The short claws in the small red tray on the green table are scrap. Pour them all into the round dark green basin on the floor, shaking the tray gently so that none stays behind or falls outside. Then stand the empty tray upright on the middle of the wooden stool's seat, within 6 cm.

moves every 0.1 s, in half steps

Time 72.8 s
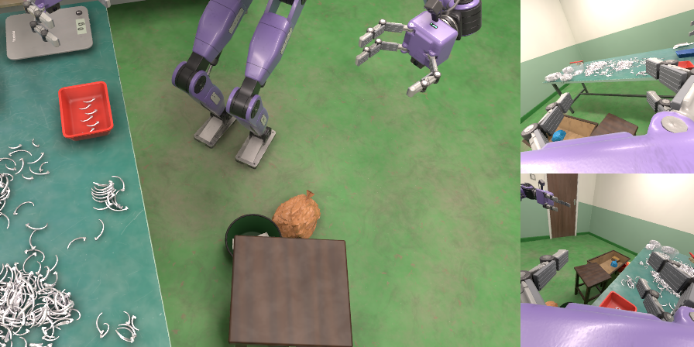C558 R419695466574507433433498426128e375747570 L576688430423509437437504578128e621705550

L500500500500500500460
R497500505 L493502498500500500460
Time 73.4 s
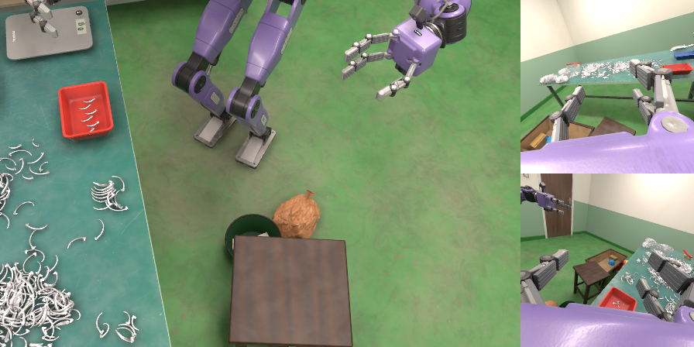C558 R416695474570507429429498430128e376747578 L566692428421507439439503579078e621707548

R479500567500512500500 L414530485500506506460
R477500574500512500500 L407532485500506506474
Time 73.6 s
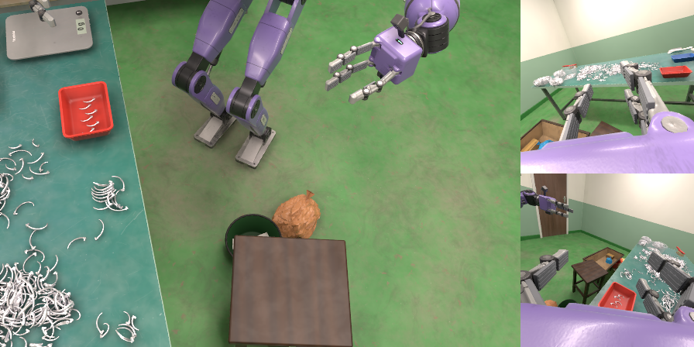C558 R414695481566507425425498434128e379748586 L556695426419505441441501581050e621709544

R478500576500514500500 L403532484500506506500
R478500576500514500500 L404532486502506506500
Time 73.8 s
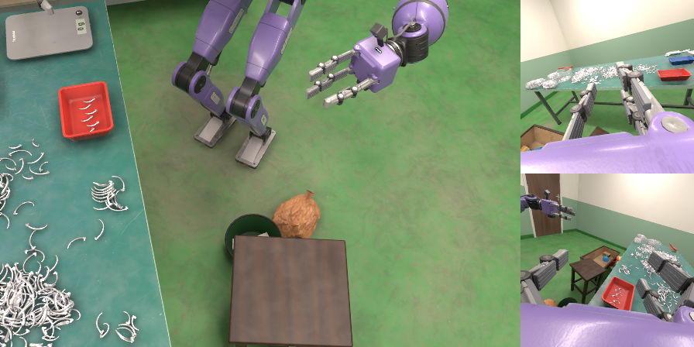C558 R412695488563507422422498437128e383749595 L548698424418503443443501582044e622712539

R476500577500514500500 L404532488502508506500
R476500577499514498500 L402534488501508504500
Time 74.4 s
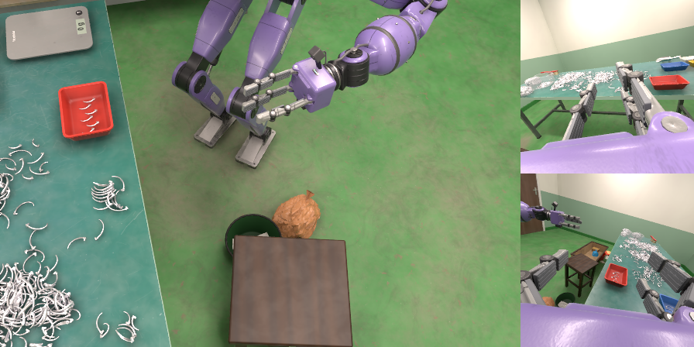C558 R404695514548507412412498452128e402753617 L515709421414498449449496586044e621716518

R475500575500514500500 L403534497503506503500
R477500568497512499500 L402530501503506501500
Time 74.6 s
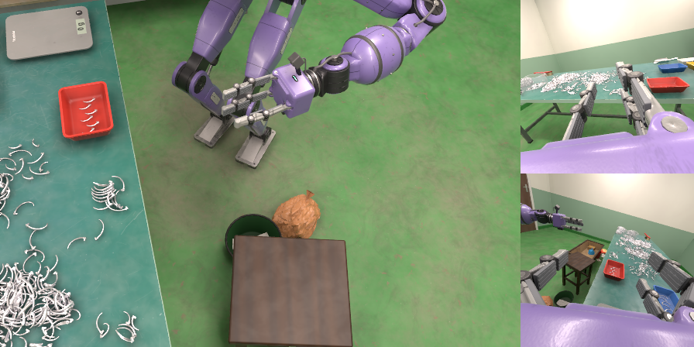C558 R401695524541508409409498459128e408754623 L501713421413497452452495587044e619718509

R482500558497510499500 L402530501503504501500
R486502542500508500500 L403532503504506499500
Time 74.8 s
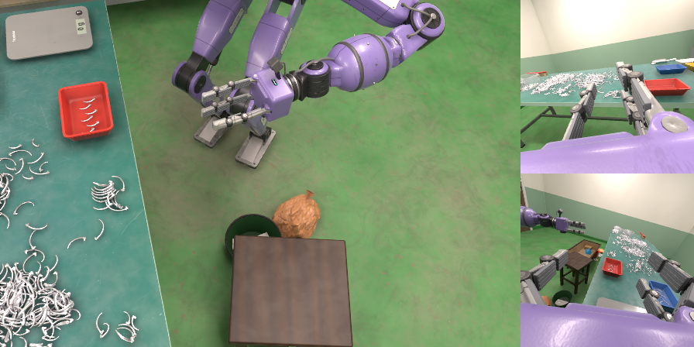C558 R399695530537507407407497462128e414754626 L490716421412496453453493588044e616718498

R490500528500504500500 L401530505503506497500
R493500517 L400528508505506496500
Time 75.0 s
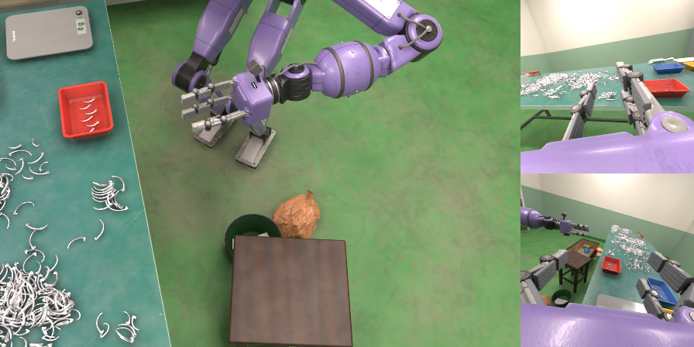C558 R399695533536507407407497464128e417754627 L481719422411497455455493589044e612717487

L399528512505508494500
L401526518506508492500e439468391
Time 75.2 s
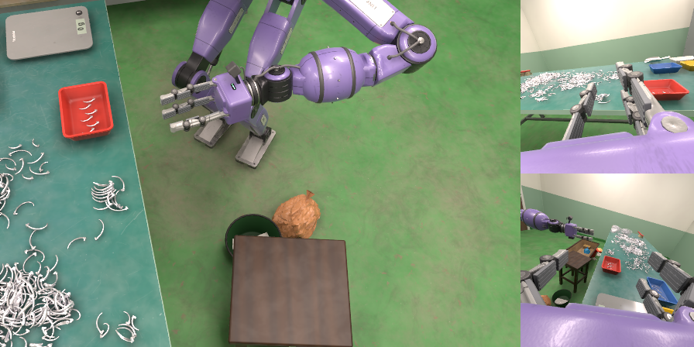C558 R398695533536507407407497463128e417754627 L467722424409500458458492590044e606715475

L403524519507506489500e431476400
L407520523505506484500e426484410
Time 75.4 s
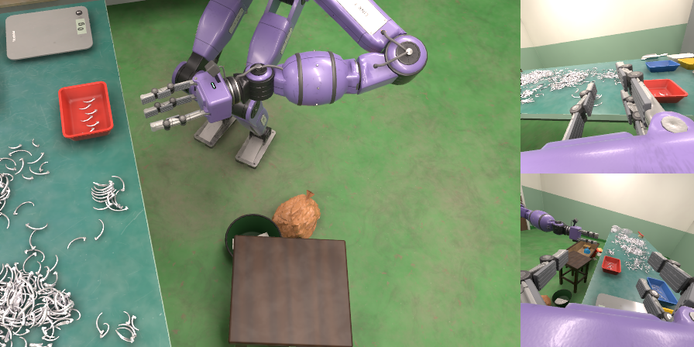C558 R398695533537507407407497463128e417754627 L456725426409504459459492591044e598713464

L408518528506508479500e423492419
L413516535507508477500e422488424
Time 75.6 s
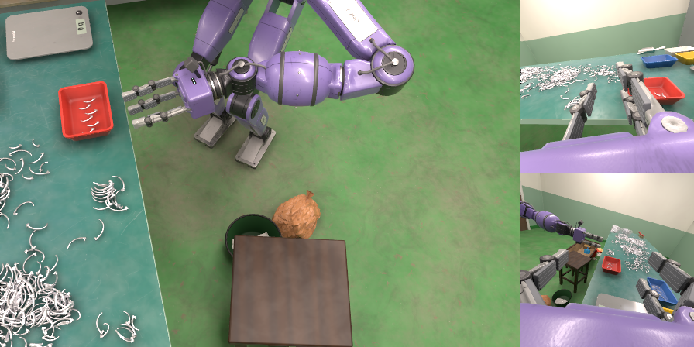C558 R398695533537507407407497463128e417754627 L446727430408512462461493592044e589713455

L419510538507508475500
L424508538508508472500
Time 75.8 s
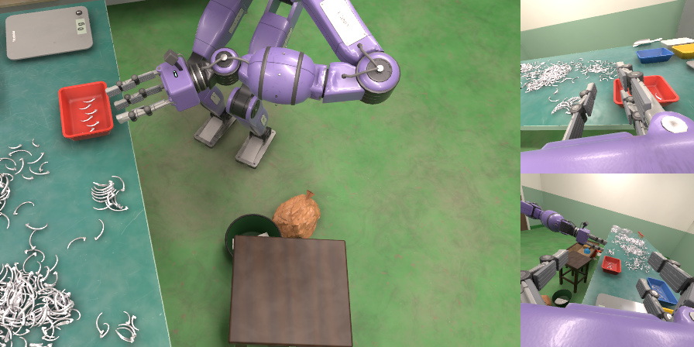C558 R398695533537507407407497463128e417754627 L438728434409522464462494592044e580711447

L428506543507506469500
L435504547506506465500
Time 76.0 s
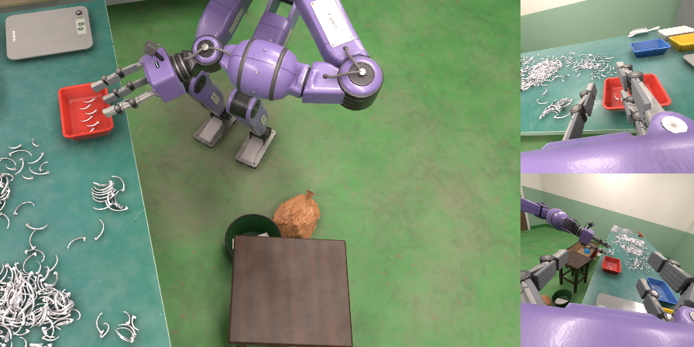C558 R398695533537507407407497463128e417754627 L430728439412533467464497593044e569708440

L444502549505504463500
L452500546503504463500
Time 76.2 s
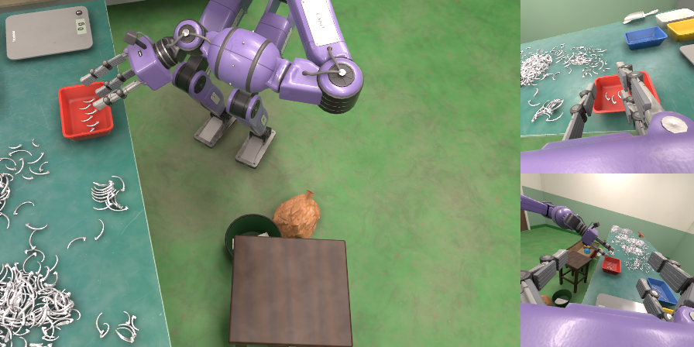C558 R398695533537507407407497463128e417754627 L424729444417546468464500593044e557705434

L460500546503504463500
L466500546503502463500
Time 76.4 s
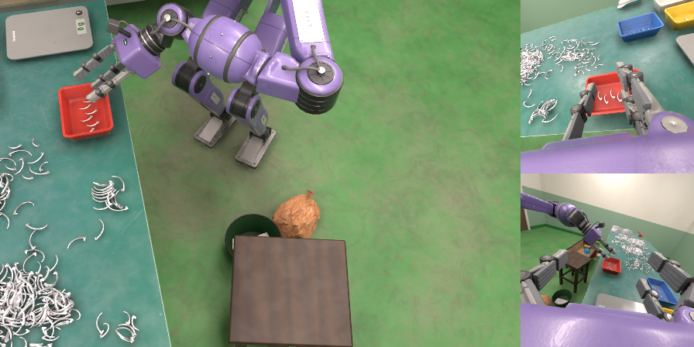C558 R398695533537507407407497463128e417754627 L420729449424557470466504594044e545701430

L470500545501500464500
L474500544499498465500
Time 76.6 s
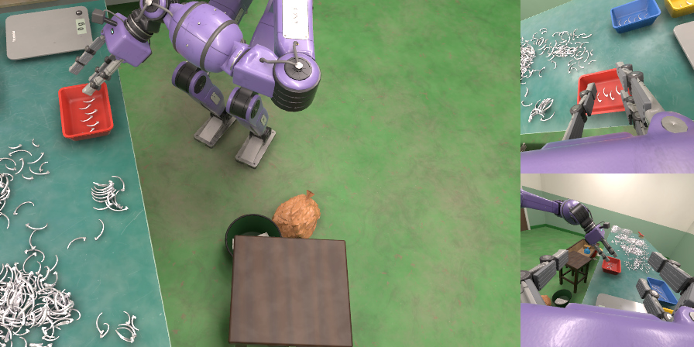C558 R398695533537507407407497463128e417754627 L416729454433567469467509594044e532697428

L478500543499498463500
L481500541499498463500
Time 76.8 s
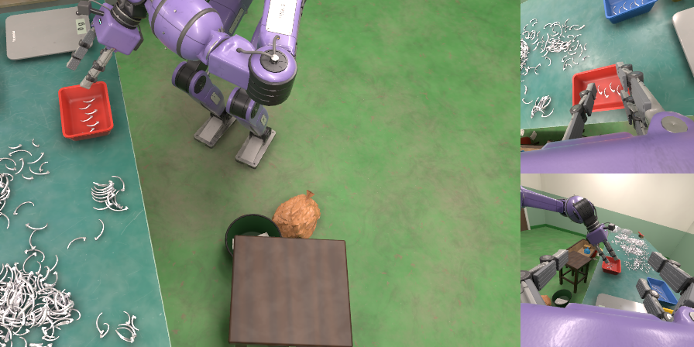C558 R398695533537507407407497463128e417754627 L414729459443576469468515594044e520693428

L483500541498496465500
L485502538496496466500
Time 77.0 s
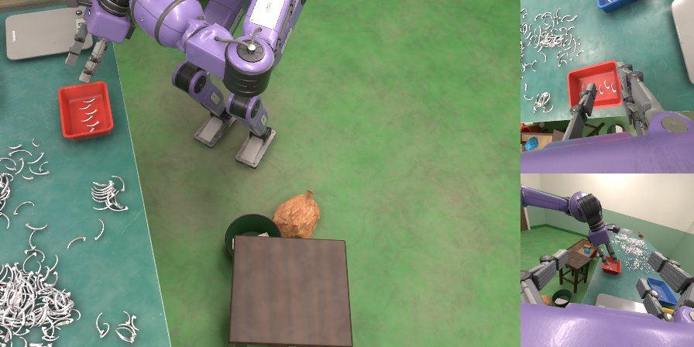C558 R398695533537507407407497463128e417754627 L413729462452581467468519593044e508689430

L488504535496496466500
L491504530494494466500
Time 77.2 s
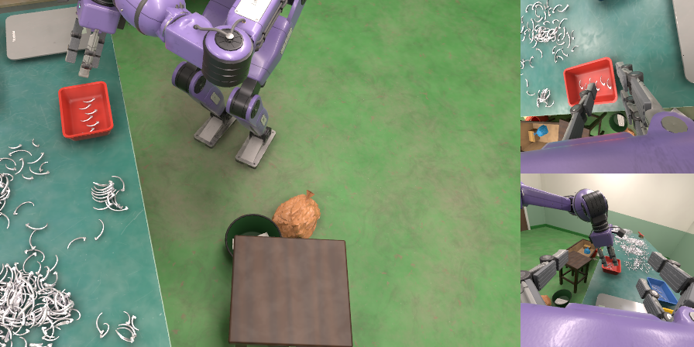C558 R398695533537507407407497463128e417754627 L411729467467587464470526592044e497685433

L493504523495494470500e428462531
L495506518497496476500e451454524
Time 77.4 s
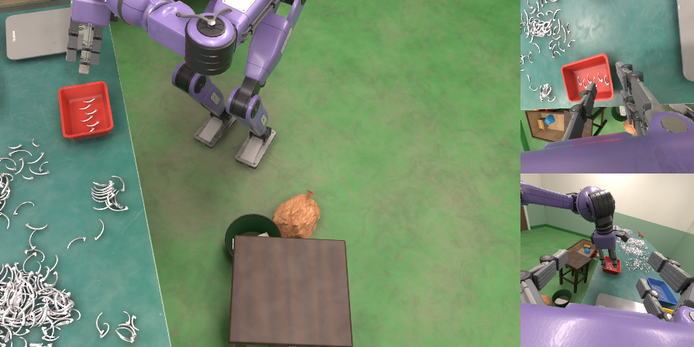C558 R398695533537507407407497463128e417754627 L410730470477590462471531591044e489681436

L497504511497498484500e466462519
L497502505497498490500e479476513
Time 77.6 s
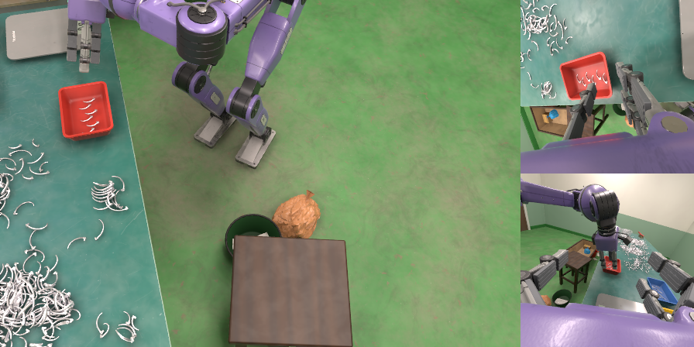C558 R398695533537507407407497463128e417755627 L410730471482590460473534590044e485677439

hold
hold
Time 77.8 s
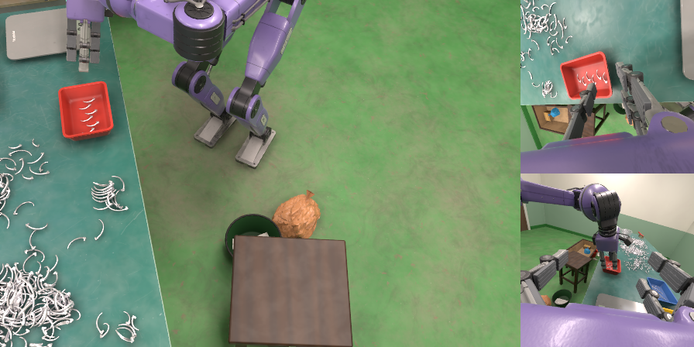C558 R398695533537507407407497463128e417754627 L410730471483590460473535590044e484675440

L502502499
hold
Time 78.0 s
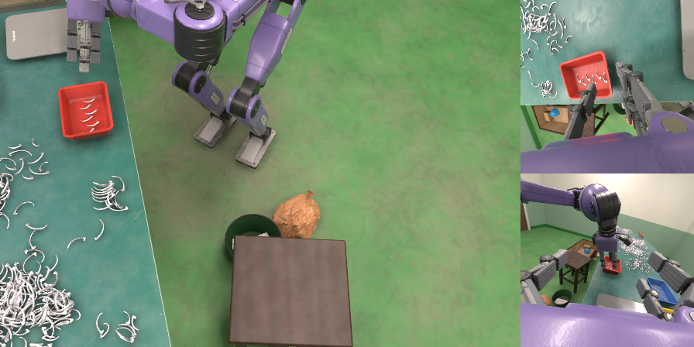C558 R398695533537507407407497463128e417754627 L410731471483590460473535590044e484675439

hold
L497508497
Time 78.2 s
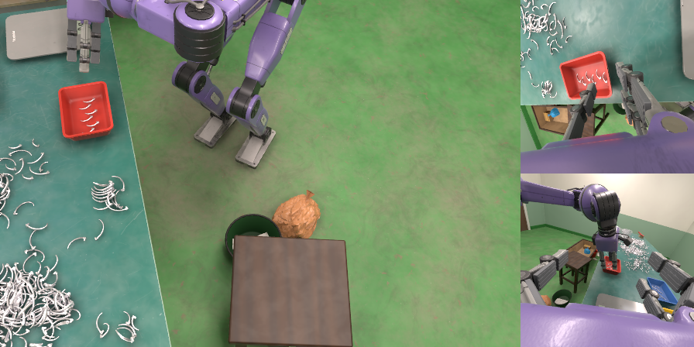C558 R398695533537507407407497463128e417754627 L410731471483590460473535590044e484676439

L494518494
L488528489502502499500
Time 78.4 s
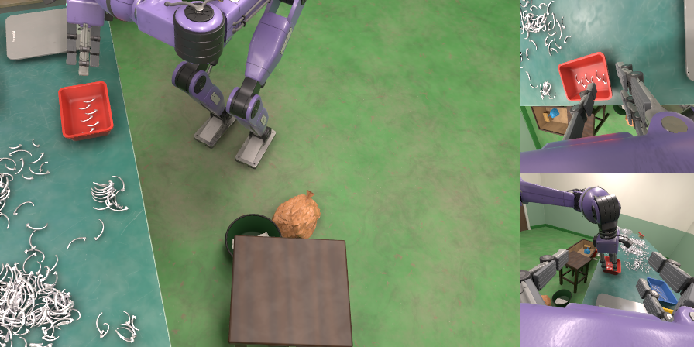C558 R398695533537507407407497463128e417754627 L409733470483590460473534590044e484677439

L485536486
L487540485
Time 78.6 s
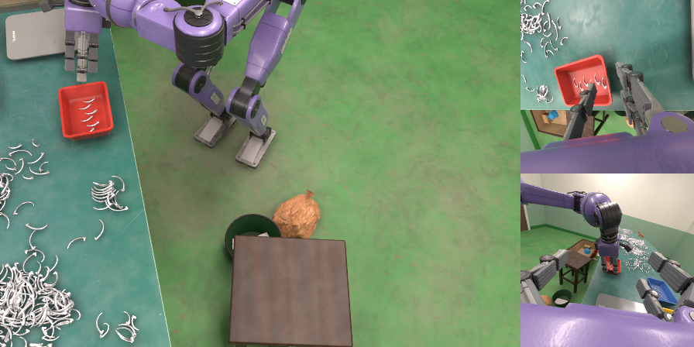C558 R398695533537507407407497463128e417754627 L408736468483591461473534590044e484679439

L490540486
L491534486
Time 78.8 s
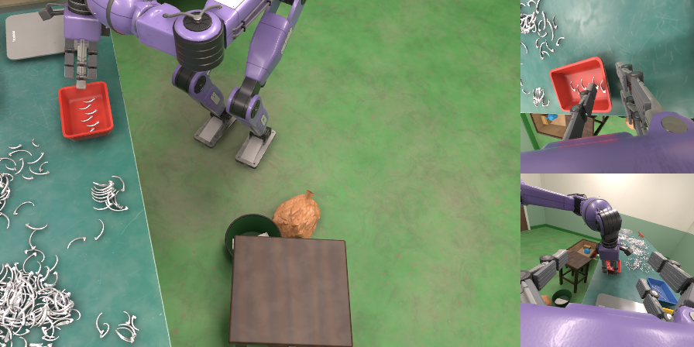C558 R398695533537507407407497463128e417754627 L406742466483591461473534590044e484682439

L494528487
L498520492
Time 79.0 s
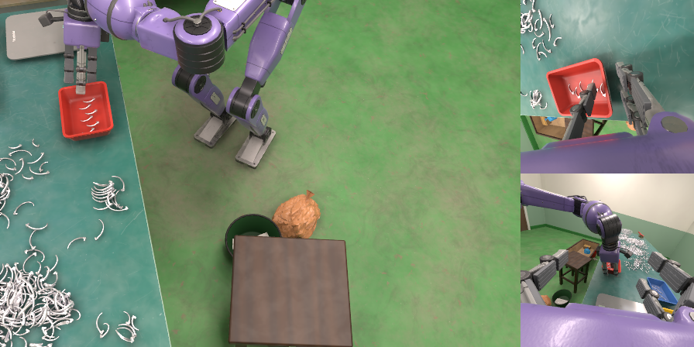C558 R398695533537507407407497463128e417754627 L406744465483591461473534590044e484684439

L498512494
L499506496
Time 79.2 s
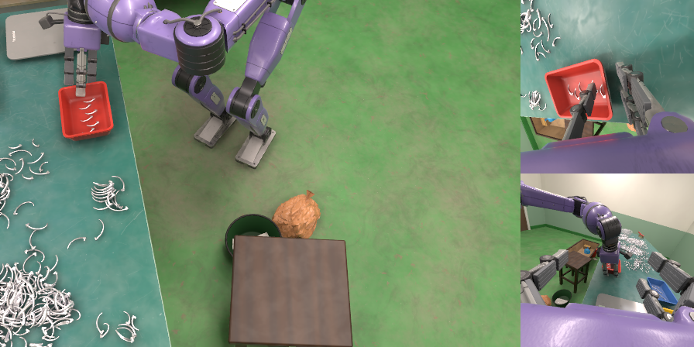C558 R398695533537507407407497463128e417754627 L406746465483590461473534590044e484684439

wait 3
L500500500500500500460
L500500500500500500460
L500500500500500500460
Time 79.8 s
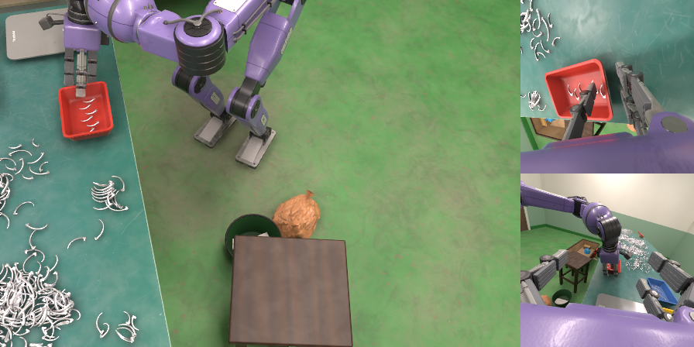C558 R398695533537507407407497463128e417754627 L406746465483590461473534590044e484685439

hold
hold
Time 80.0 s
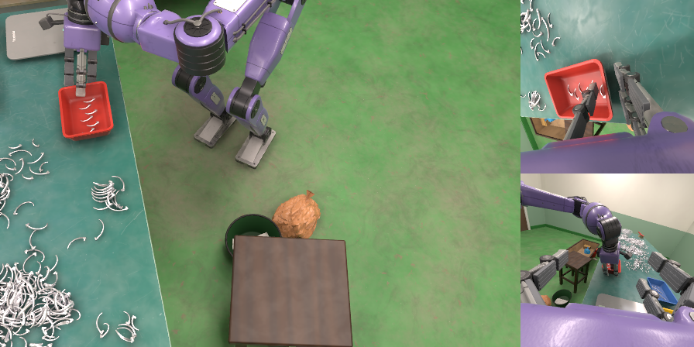C558 R398695533537507407407497463128e417754627 L406746465483590461473534590030e484685439

L500500500500500500463
hold
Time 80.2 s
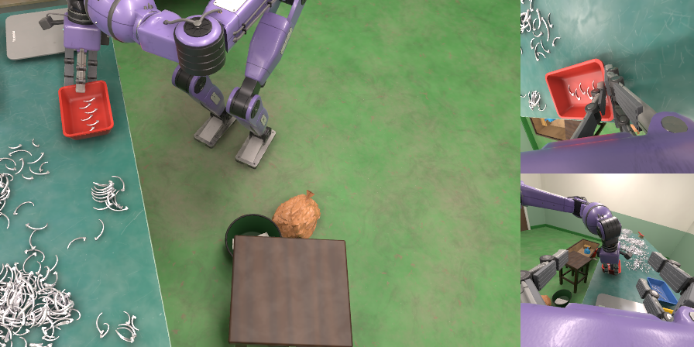C558 R398695533537507407407497463128e417754627 L406746465483590461473534590006e484685439

hold
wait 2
L500496500
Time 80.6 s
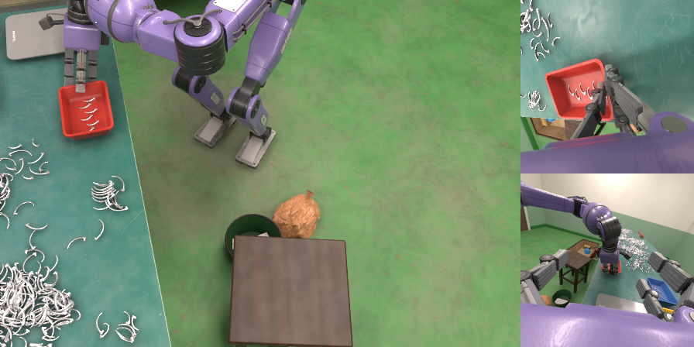C558 R398695533537507407407497463128e417754627 L406746465483590461473534590006e484685439

L500490500
L500478500
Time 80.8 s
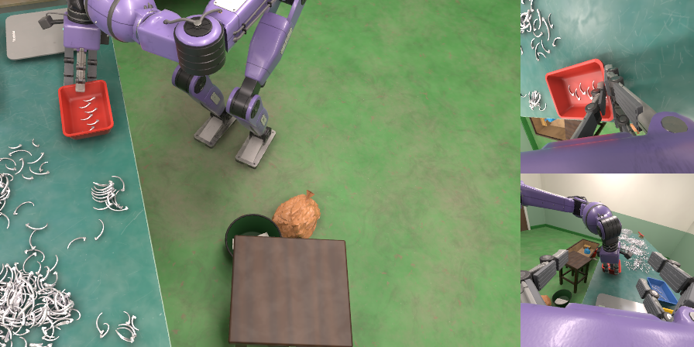C558 R398695533537507407407497463128e417754627 L406746465483591461473534590006e484684439

L500462500
L500450500
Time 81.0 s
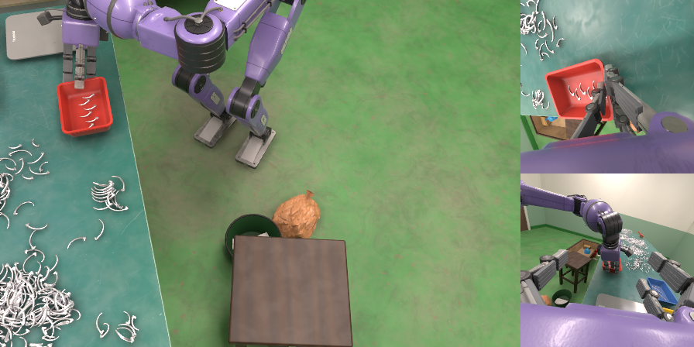C558 R398695533537507407407497463128e417754627 L406741464483591461473534590006e484682439

L500444500
L500450500
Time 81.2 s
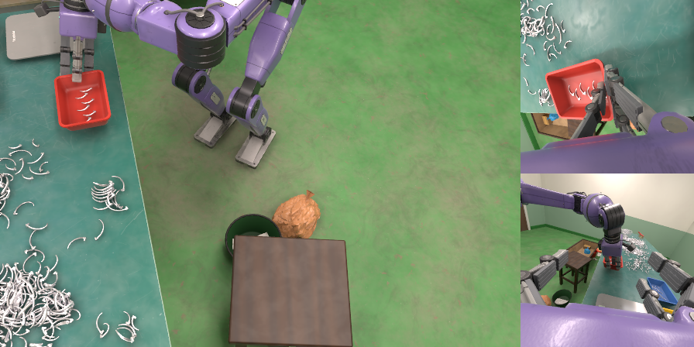C558 R398695533537507407407497463128e417754627 L406735465483591461473534590006e485679439

L500462500
L500480500
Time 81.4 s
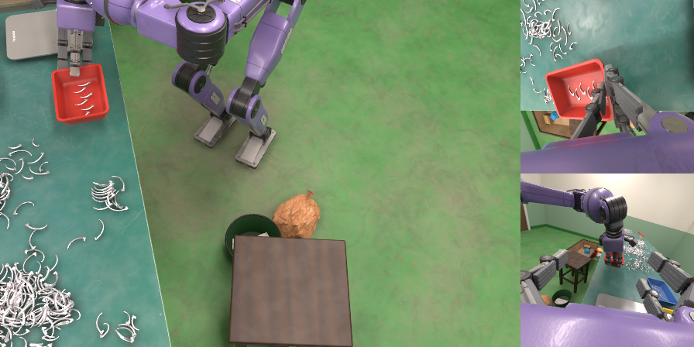C558 R398695533537507407407497463128e417754627 L406731465483591461473534590006e485676439

L500492500
hold
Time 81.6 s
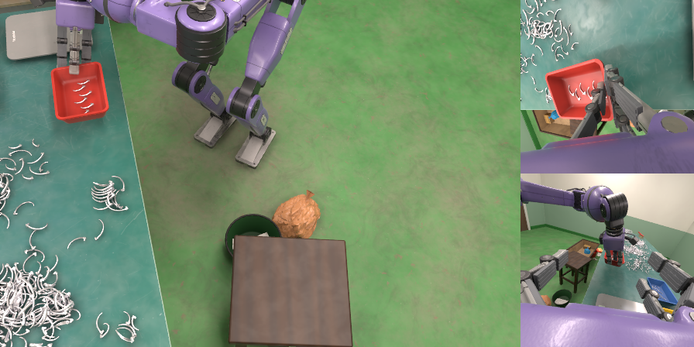C558 R398695533537507407407497463128e417754627 L406730465483591461473534590006e485676439

hold
L512500498
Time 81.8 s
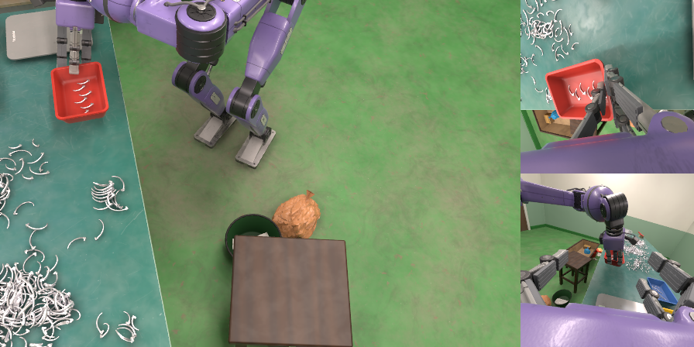C558 R398695533537507407407497463128e417754627 L406730465483591461473534590006e485676439

L528500496498498501500
L548502492500494500500
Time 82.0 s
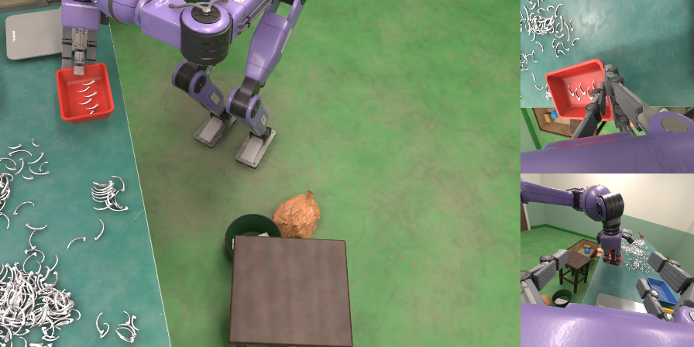C558 R398695533537507407407497463128e417754627 L410730464483590461472534590006e487676438

L565504488499490498500e544496480
L584510487499488498500e559496475
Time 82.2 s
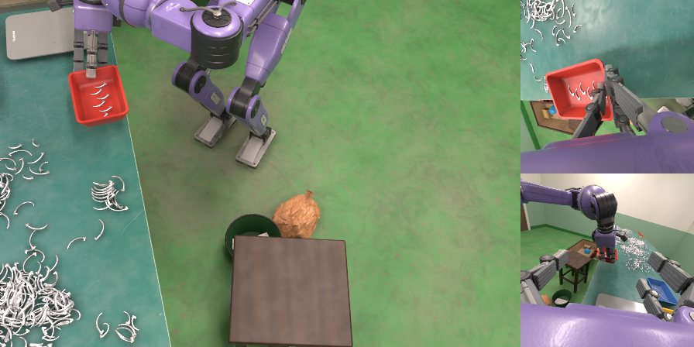C558 R398695533537507407407497463128e417754627 L418731462485590460468534589006e492676435

L596516485500486500500
L598526484499484498500e574494475
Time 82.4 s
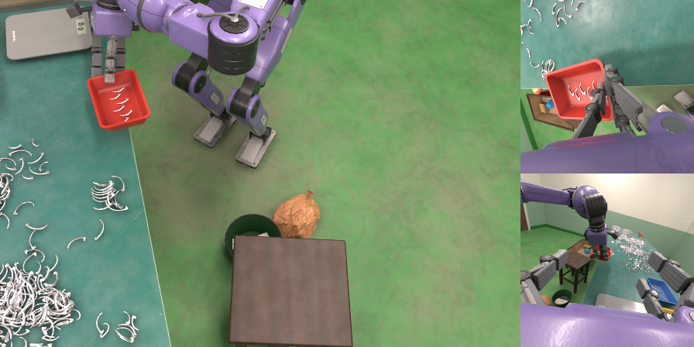C558 R398695533537507407407497463128e417754627 L426732461486590459465534587006e500676432

L596534485499484498500e570484482
L592544486499484498500e567500486
